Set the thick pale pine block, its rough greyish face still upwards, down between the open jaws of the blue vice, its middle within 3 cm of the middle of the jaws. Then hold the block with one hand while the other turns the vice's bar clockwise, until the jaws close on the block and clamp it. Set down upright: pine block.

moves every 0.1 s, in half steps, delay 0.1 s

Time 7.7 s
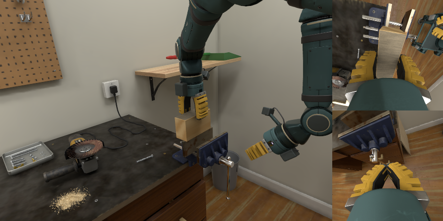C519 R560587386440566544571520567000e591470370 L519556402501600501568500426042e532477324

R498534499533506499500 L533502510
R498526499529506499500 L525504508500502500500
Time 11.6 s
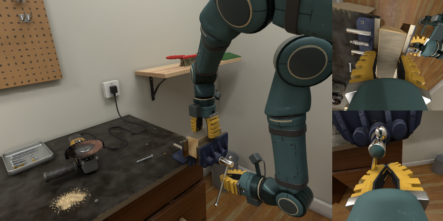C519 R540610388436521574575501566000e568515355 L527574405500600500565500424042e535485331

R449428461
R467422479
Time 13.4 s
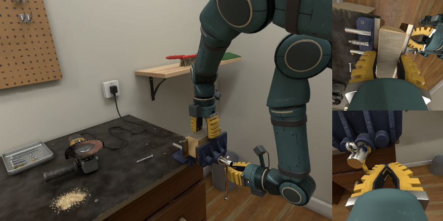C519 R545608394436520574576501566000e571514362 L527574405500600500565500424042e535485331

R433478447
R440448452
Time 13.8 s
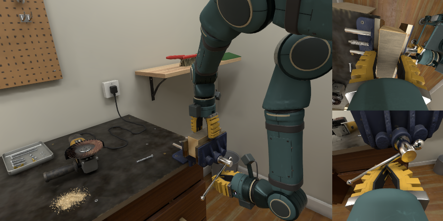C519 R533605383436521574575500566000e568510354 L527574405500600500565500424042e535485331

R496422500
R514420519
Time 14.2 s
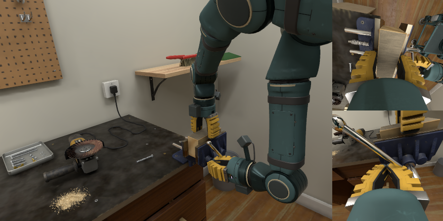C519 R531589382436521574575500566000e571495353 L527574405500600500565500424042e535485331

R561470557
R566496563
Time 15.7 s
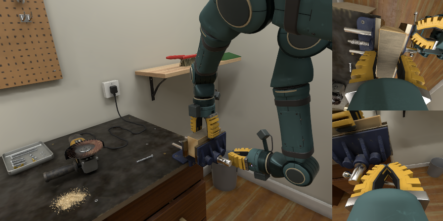C519 R551597401436520574576500565000e576503368 L527574405500600500566500425042e535485331

R508486491 L503502499498500499526
R520482474
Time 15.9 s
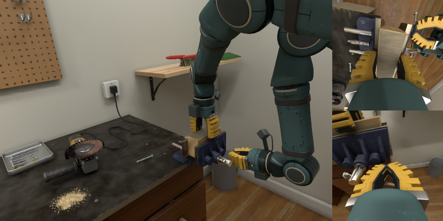C519 R551596401436521574576500565000e576502368 L527575405500600500566500425042e535485331

R531482459500500500526
R538488453500500500500
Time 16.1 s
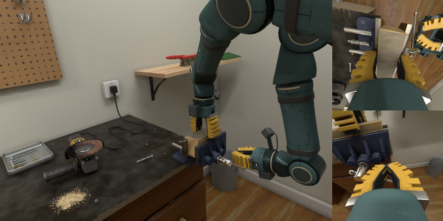C519 R554594397436521574576500565000e576501367 L527575405500600500566500425044e535486331

R543494451500500500540 L500498500
R539498454500500500540e489512484 L499490502
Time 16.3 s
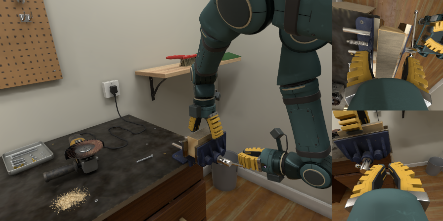C519 R558593392436521574576500565019e576500366 L527575405500600499566500425067e535486331

R532498461500500500530 L500480500
R520498474 L500458500
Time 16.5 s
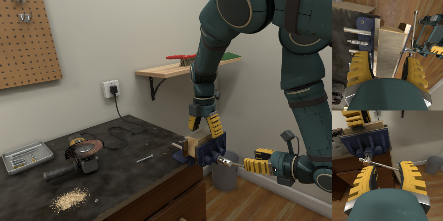C519 R562593387436521574576500565055e575501365 L527574405500600500566500425067e535485331

R513500484 L500436500
R507502494 L500426500
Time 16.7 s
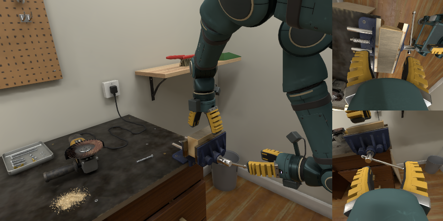C519 R564593385436521574576500566063e574502364 L527568405500600500566500425067e535483330

L500428500
L500444500
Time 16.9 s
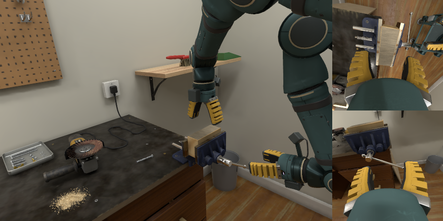C519 R565593384436521574576500565063e574503364 L527560405500600500566500425067e536479328

R500500500 L499462502
L500482500
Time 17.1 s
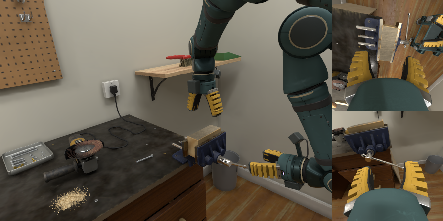C519 R565593384436521574576500565063e574503364 L527555405500600500566500425067e536476327

hold
hold
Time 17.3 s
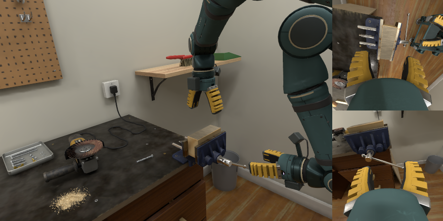C519 R565593384436521574576500565063e574503364 L527553405500600500566500425067e536475327

hold
hold
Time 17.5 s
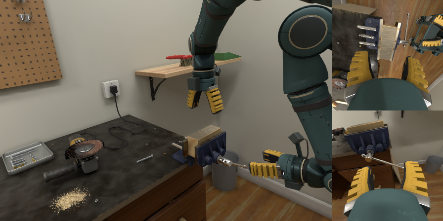C519 R565593384436521574576500565063e574503364 L527553405500600500566500425067e536475327

hold
hold
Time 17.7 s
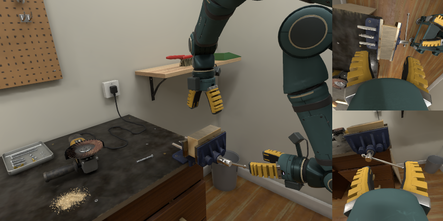C519 R565593384436521574576500565063e574503364 L527553405500600500566500425067e536475327

hold
hold
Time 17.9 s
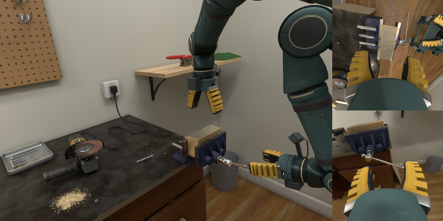C519 R565593384436521574576500565063e574503364 L527553405500600500566500425067e536475327

done
